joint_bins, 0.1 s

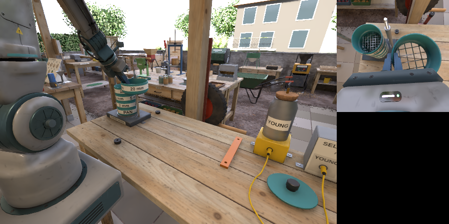R joints -19 6 9 130 125 -20 76, 501 160 243, 59 1 -81, 0 -100 -1, 6. Torso joints 582. Base. Camera -32 -388 408, 79 46 -40, 50 -86 -1

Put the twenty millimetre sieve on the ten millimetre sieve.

124 125 135 125 139 123 117 1 128 128 128 128
